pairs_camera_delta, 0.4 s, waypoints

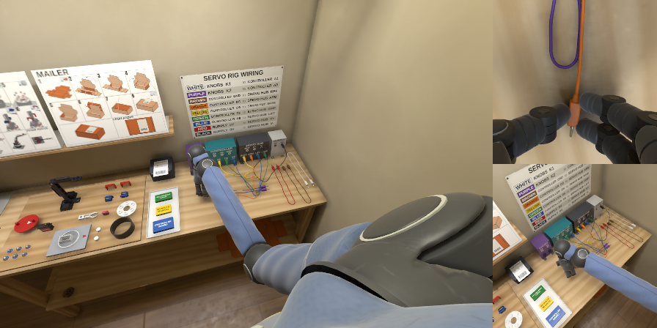R -217 138 1144, -1 70 71, -5 71 -70, 6, tips 0 -16 176, 15 14 178, -15 12 178. Base. Head -34 45. Camera 943, 0 -70 -71

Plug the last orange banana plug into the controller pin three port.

position x=+5 y=-41 z=-2 rotation rx=-0.6 ry=+9.3 rz=+9.5 grip=-6 thumb thumb_x=+0 thumb_y=+11 thumb_z=-4 index index_x=+0 index_y=-9 index_z=-3 middle middle_x=+0 middle_y=-9 middle_z=-3 | base forward=+0 left=+0 turn_left=+0.0 | head pan=+0.1 tilt=+0.0
